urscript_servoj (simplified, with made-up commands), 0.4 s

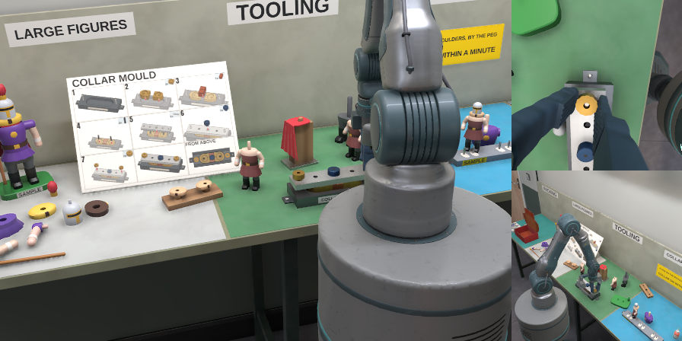R joints 26 26 137 -2 17 -87, 354 -162 70, -1 -1 -100, -89 46 1, 28. Torso joints 193. Base. Camera -647 600 691, 81 -37 -45, -44 -90 -5
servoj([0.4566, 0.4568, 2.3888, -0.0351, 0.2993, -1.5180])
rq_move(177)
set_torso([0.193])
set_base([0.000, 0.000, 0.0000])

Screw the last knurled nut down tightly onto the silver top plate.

servoj([0.4309, 0.4649, 2.3704, -0.0158, 0.3086, -0.5776])
rq_move(255)
